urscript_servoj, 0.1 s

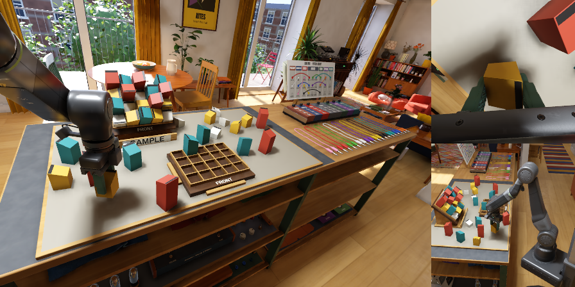R joints -17 30 103 0 47 -77, 460 59 84, 0 0 -100, 100 8 0, 44. Torso joints 488. Base. Camera 48 -226 515, 86 1 -51, 9 -99 14
servoj([-0.3049, 0.5199, 1.8031, 0.0043, 0.8189, -1.3494])
rq_move(154)
set_torso([0.488])
set_base([0.000, 0.000, 0.0000])

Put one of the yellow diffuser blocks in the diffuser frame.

servoj([-0.2275, 0.5287, 1.7022, 0.0037, 0.9116, -1.2778])
rq_move(179)
